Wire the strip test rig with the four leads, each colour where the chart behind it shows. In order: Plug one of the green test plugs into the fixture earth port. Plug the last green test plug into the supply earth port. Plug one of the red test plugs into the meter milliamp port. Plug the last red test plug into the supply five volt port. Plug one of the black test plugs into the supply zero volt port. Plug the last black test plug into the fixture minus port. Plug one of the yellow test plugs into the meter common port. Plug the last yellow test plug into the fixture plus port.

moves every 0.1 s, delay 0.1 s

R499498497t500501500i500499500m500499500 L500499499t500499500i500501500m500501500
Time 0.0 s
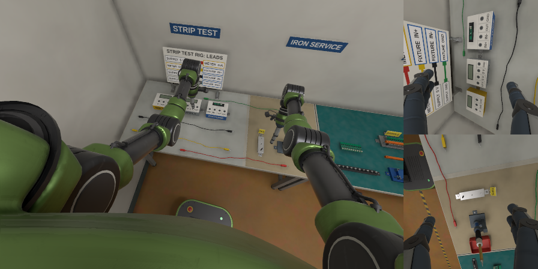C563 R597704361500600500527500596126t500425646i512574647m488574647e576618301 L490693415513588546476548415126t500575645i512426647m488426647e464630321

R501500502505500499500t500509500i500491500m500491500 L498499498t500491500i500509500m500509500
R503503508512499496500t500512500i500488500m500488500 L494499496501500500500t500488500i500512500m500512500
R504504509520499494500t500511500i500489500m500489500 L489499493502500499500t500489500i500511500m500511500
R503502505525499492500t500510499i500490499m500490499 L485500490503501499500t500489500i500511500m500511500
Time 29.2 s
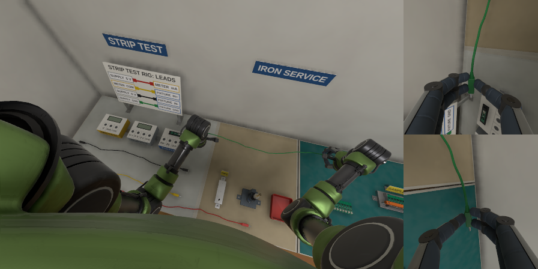C563 R650694320516581557523441577006t500484646i512506646m488507646e578650250 L501693352518576562480564426006t500513645i512489646m488491646e446655260

Rt500525488i500480489 B496517500
R497497499500500499500 B495526500
B494534500
B492542500
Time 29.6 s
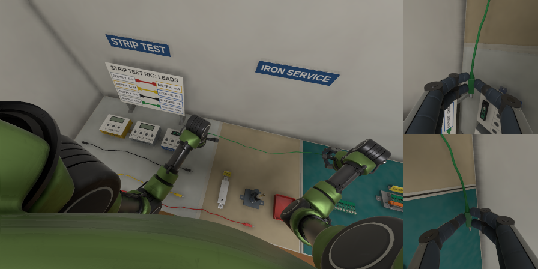C563 R649694320515581557523441577006t500484646i512506646m488507646e575650250 L500693352518577562479564426006t500513645i512489646m488491646e444655260

B490549499
B489554499
B488559499
B487564500
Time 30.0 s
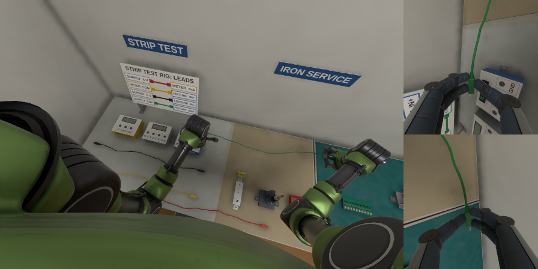C563 R650694320516581557522441578006t500484646i512507646m488507646e577650249 L500693352518577562480564426006t500513645i512489646m488491646e446655260

B486568500
B485570500
B485571499
B486571499
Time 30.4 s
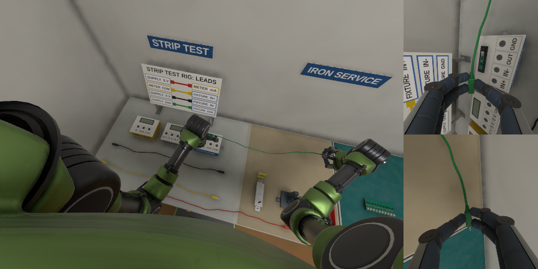C563 R650694320516581557522441578006t500484646i512507646m488507646e577650249 L501693352518577562479564426006t500513645i512489646m488491646e446655260

B486570499
B486569500
B487566500
B488562500
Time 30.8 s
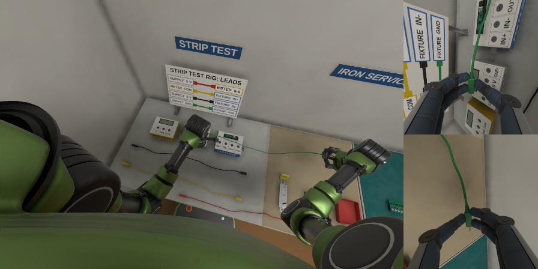C563 R651694320516581557522441578006t500484646i512507646m488507646e578650249 L501693352518577562480564426006t500513645i512489646m488491646e447655260

B489556499
B489551500
B491544500
B492537500
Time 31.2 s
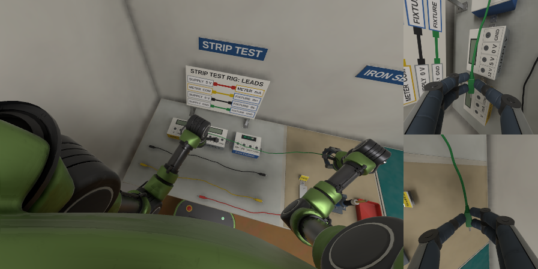C563 R651693320516581557522441578006t500484646i512507646m488507646e579650249 L502693352518576562480564426006t500513645i512489646m488491646e448655260

B494529499
B495521500
B498513500
hold
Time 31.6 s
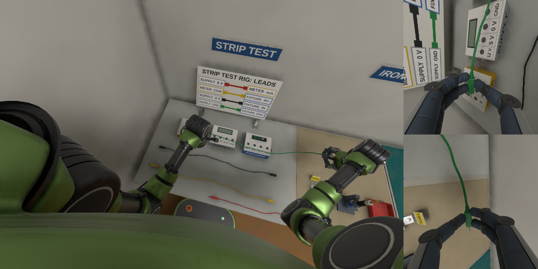C563 R651693320516581557522441578006t500484646i512507646m488507646e579650249 L502693352518576562480564426006t500513645i512489646m488491646e448655260

hold
hold
hold
hold
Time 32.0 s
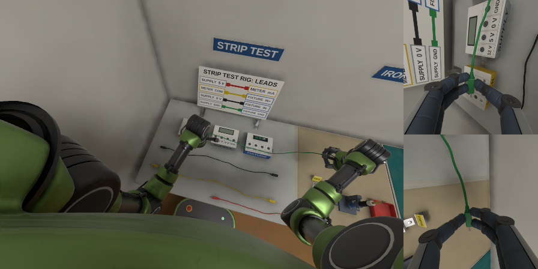C563 R650694320516581557522441578006t500484646i512507646m488507646e577650249 L501693352518577562479564426006t500513645i512489646m488491646e446655260

hold
hold
hold
hold
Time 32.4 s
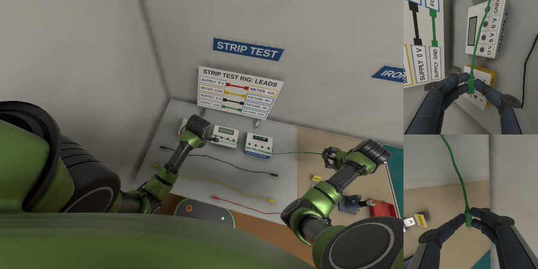C563 R651693320516581557522441578006t500484646i512507646m488507646e578650250 L501693352518576562480564426006t500513645i512489646m488491646e447655260

hold
hold
R492499501504500501500 L506499496500503494500
R484498503508500503500 L514499493499506488500
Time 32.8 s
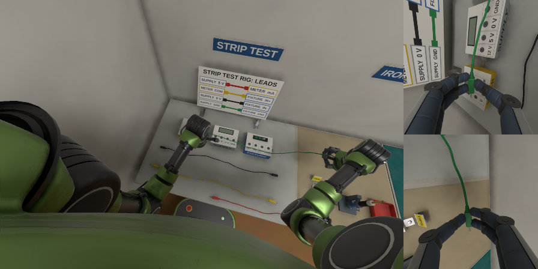C563 R650694320516581557522441578006t500484646i512507646m488507646e577650250 L501693352518577562479564426006t500513645i512489646m488491646e446655260

R473498504514500506500 L524499486499510480500
R465497502518500508500 L530498478498512475500
R456497498522501511500t500526488i500481490m500480489 L537497468496514469500
R450496493524503514500 L541495461495514465500t500481491i500518491m500518491
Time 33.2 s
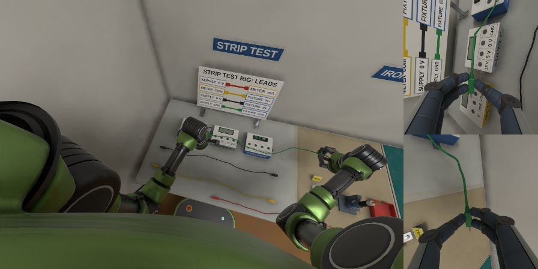C563 R643693321512573567526432569006t500484646i512507646m488507646e572652245 L509693348538572558485567427006t500513645i512489646m488491646e444655256

R446496487526505517500 L543495456493514463500t500479490i500519490m500520490
R444496484526507520500 L543496454492512462500t500476488i500521489m500521489
R444497482526509524500 L540497455490510461500
R446499483525510527500 L537499457489506461500
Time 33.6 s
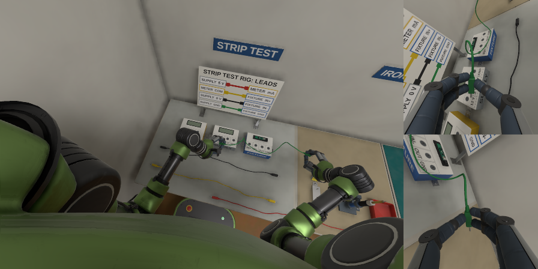C563 R625692319504551586543422545006t500484646i512507646m488507646e557655234 L525691333573552544501564423006t500513645i512490646m488491646e440654248

R449502485525511529500 L531501464488501462500
R452505488524511531500 L525505472487496465500
R456509492522511533500 L517509484487491468500
R460513498520510534500 L510513497487485472500
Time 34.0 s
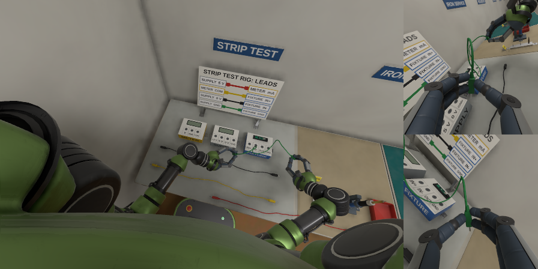C563 R607692315504525597572432515006t500484646i512507646m488507646e541654225 L537690320591520536524547415006t500513645i512490646m488491646e436653244

R466518508518509535500 L505519515487479476500
R472523518516508535500 L502524532488474481500
R482526530512507532500 L503527549489472487500
R491526539507505527500 L505527559490473492500
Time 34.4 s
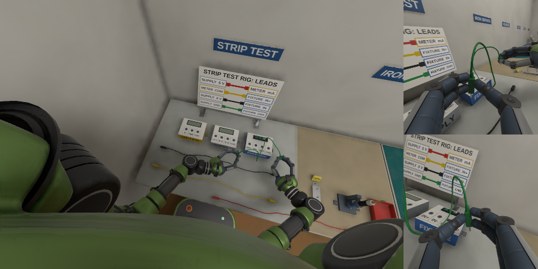C563 R595697317510505599594467493006t500484646i512507646m488507646e537653222 L540696324584500555553522418006t500513645i512490646m488491646e437653247

R498523544503503521500 L507524560491477496500
R502519543500502516500 L508520553493481498500
R503513535499501510500 L507513541495487499500
R502508526499501506500 L505508528496491500500
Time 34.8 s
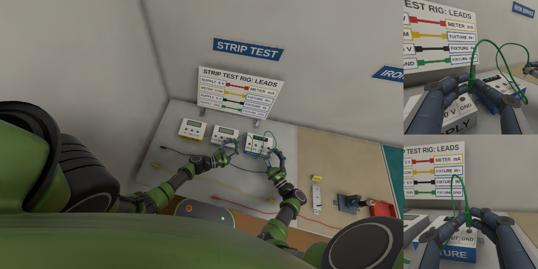C563 R593705331514502599599495486006t500484646i512507646m488507646e548655227 L542705344564501576576509436006t500513645i512490646m488491646e445655258

R500504514499500503500 L502503515
R499501506 Lt500482492i500517492m500517491
L500500501t500484493i500515493m500516492
hold
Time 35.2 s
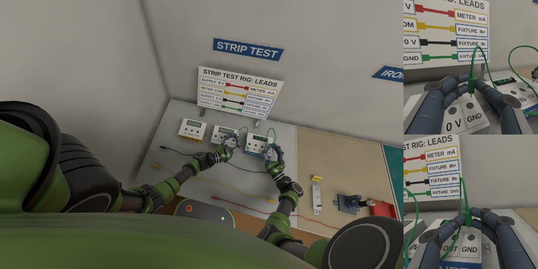C563 R593708337515504599599501485006t500484646i512507646m488507646e553655231 L543707352558504581581507442006t500513645i512490646m488491646e449655263

hold
hold
L499499499
hold
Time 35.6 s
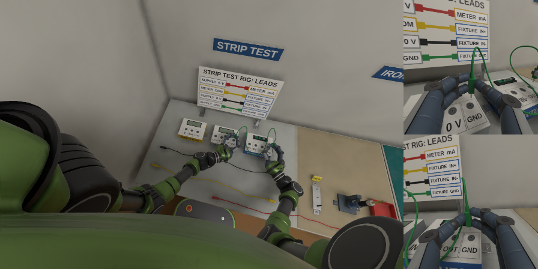C563 R593708338515504599599501485006t500484646i512507646m488507646e553655231 L543707352558504581581507442006t500513645i512490646m488491646e449655264

hold
R499504499 L498504499501499500500
R500508500500500499500 L498509499
R500510500 L498512500
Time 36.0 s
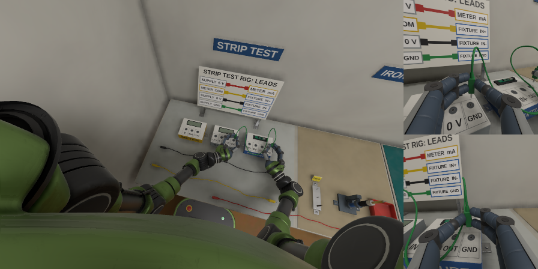C563 R593709338515504599599501485006t500484646i512507646m488507646e553655231 L543708352558504582581507442006t500513645i512490646m488491646e450655264

R500509500 L499510500
R500508500 L499508500
R499507500 L500507499
R499507499 L499508499
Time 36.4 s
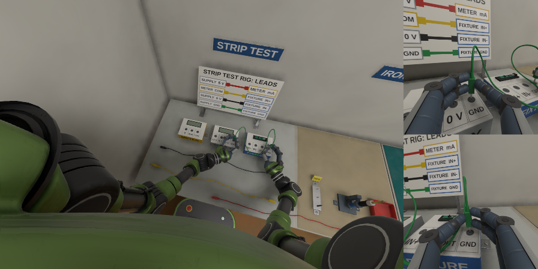C563 R594712338515504599599500485006t500484646i512507646m488507646e555655233 L542712352557503582581508442006t500513645i512490646m488491646e451655266

R499508499 L499508499
hold
L499504499500500501500t500482493i500516492m500517492
Lt500480491i500518491m500518491
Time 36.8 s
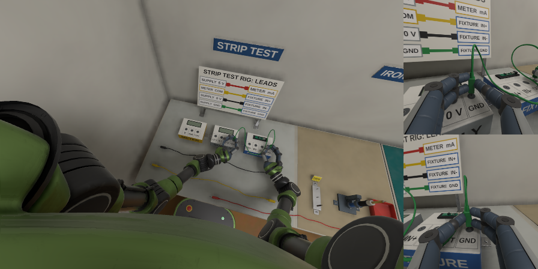C563 R594714338515503599599500485006t500484646i512507646m488507646e557655235 L543713352558503582581507442006t500513645i512490646m488491646e453654268

Lt500477489i500520490m500520489
L499502500t500476488i500521490m500521489
R499503499
R499505499
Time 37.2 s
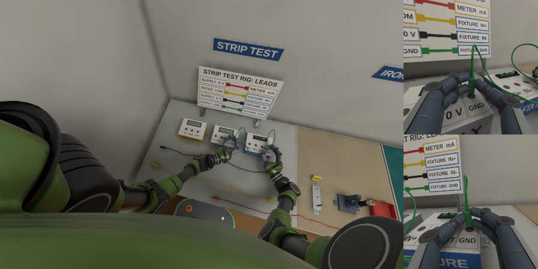C563 R594714338515503599599500485006t500484646i512507646m488507646e558655236 L543714353558503582581508442006t500513645i512490646m488491646e453654268

R499506499
R500504500
hold
hold
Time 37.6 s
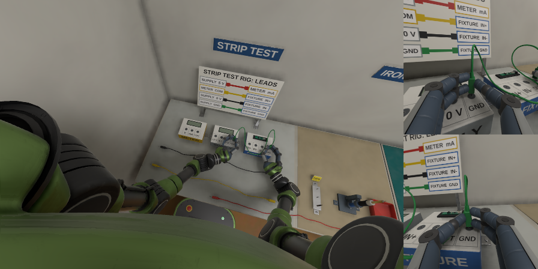C563 R594715338515503599599500485006t500484646i512507646m488506646e558655236 L543714353558503582581508442006t500513645i512490646m488491646e453654268

R499503499t500526487i500482491m500481490
hold
Rt500530483i500478488m500478487 L499503499t500472485i500524487m500524487
R499505499t500534480i500475486m500475485 L499506499t500469482i500527485m500527485
R499507499i500474485m500474484 L499510499t500468481i500528484m500527484
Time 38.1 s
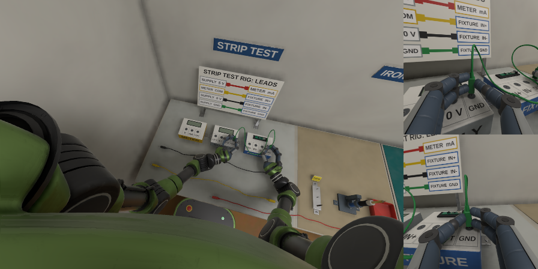C563 R594715338515503599599500485005t500484646i512507646m488507646e558655236 L543714353558503582581508442006t500513645i512490646m488491646e453654268

R500510499t500534480 L499513499
R500513500 L499514500
R500514500 L499515500
R500513500 L499516500t500466478i500526486m500526486
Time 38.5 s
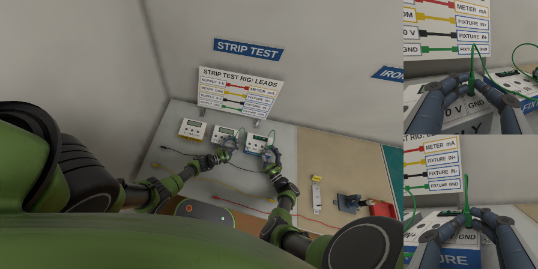C562 R594716339514502599599500486005t500484645i512507646m488507646e560654238 L543715353558502582581508442005t500513645i512490646m488491646e456654271

R499512499t500535478m500475486
L498511499
R500508499 L498507499
R500504499 L498504499
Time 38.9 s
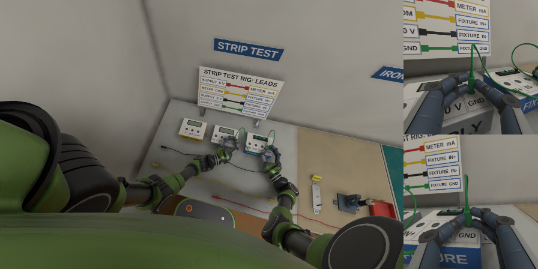C562 R595717340514501599599499486005t500485645i512507646m488507646e562654240 L544716354558501582581508442005t500512645i512489646m488491646e458654273

R500503499 L498503499
hold
hold
hold
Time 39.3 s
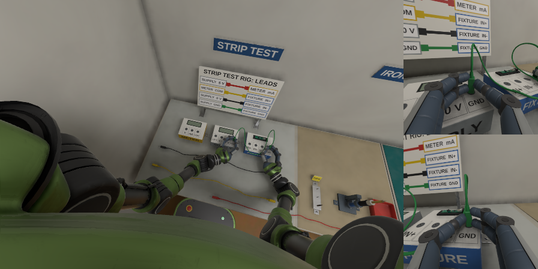C563 R594716338514503599599500486005t500485645i512507646m488507646e560654238 L543716353558503582581508442005t500512645i512490646m488491646e455654270

R500500499 L499500499
R500498499500500500500t500527485i500480489m500481489 L499498499500500500500t500474485i500521490m500521490
Rt500510496i500493497m500493497 Lt500491496i500507497m500507497
R500500499t500499500i500501500m500501500 L499500499t500501500i500499500m500499500
R499500498t500498500i500502500m500502500 Lt500502500i500498500m500498500
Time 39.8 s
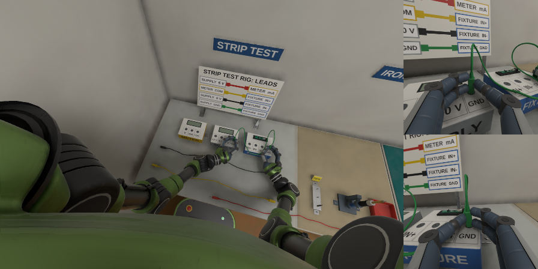C563 R593716338514503599599500486006t500484645i512508646m488507646e559654236 L543716352558503582581508442006t500513645i512489646m488491646e454654269

R499499497t500497500i500503500m500503500 L499499498t500503500i500497500m500497500
R499499495t500497500i500503500m500504500 L498498496t500503500i500496500m500496500
R498498491t500495500i500509500m500508500 L495498492t500505500i500494500m500493500
R497497483t500497500i500508500 L490497485t500503500i500496500
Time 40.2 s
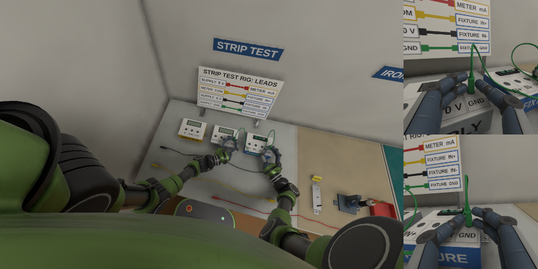C563 R593716337514503599599500486013t500481645i512511646m488511646e558654236 L542716352558503582581508442013t500516645i512486647m488487647e454654269

R495496474i500507500m500507500 L485497478t500503500i500496500m500495500
R494494466t500499500i500506500m500507500 L480493471t500504500i500496500m500495500
R494492463 L478492469i500496500
R495493473 L483493477
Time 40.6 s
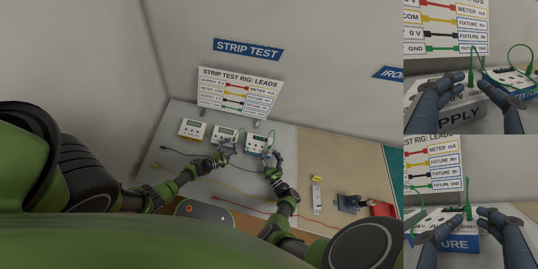C563 R592715330514503599599500486024t500478646i512519646m488519646e553655231 L538715345558503582581508442023t500521645i512481647m488481647e448655262

R497496486 L492496488
hold
L500500500
hold
